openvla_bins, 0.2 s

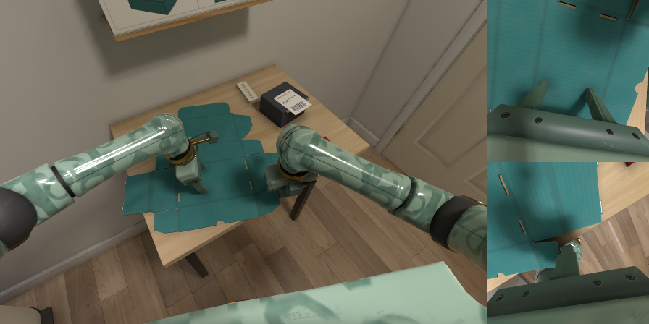R 107 81 625, 0 52 85, 98 -16 10, 0. L -116 46 672, 24 51 82, 19 81 -56, 70. Base. Head -10 55. Camera 595, 0 -57 -82

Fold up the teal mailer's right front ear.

129 136 139 128 128 128 0 128 128 128 128 128 128 162 128 128 128 128 128
